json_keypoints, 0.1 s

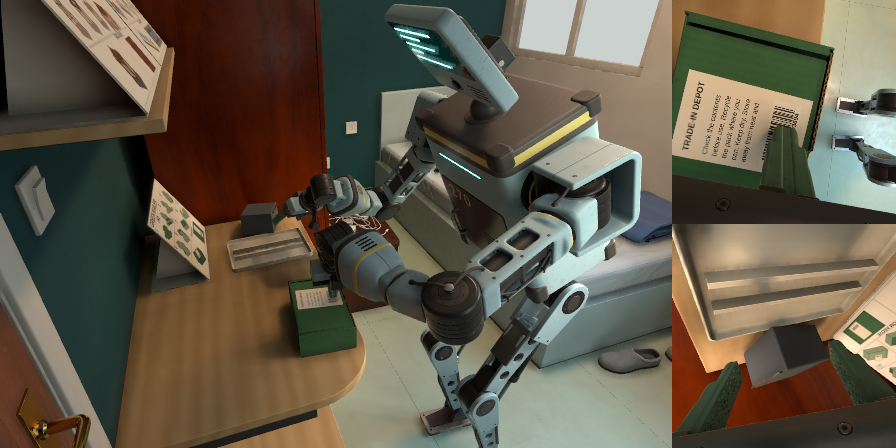R 510 -395 875, 44 -59 -68, 89 40 22, 81. L 474 -26 841, -4 -33 -94, -99 10 1, 0. Base. Camera 709 795 1517, -25 -84 -49, -95 31 -3
{"right": {"points": [458.0, -324.4, 956.5, 465.2, -415.6, 863.9, 555.2, -374.8, 886.0]}, "left": {"points": [478.8, 13.5, 954.0, 464.1, -25.2, 840.9, 484.0, -27.3, 840.8]}, "base": [0.0, 0.0, 0.000]}

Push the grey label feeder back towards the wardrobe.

{"right": {"points": [486.7, -364.7, 954.4, 480.2, -462.3, 866.3, 577.4, -415.3, 873.6]}, "left": {"points": [478.7, 13.5, 947.1, 463.8, -25.1, 834.0, 483.7, -27.2, 833.8]}}
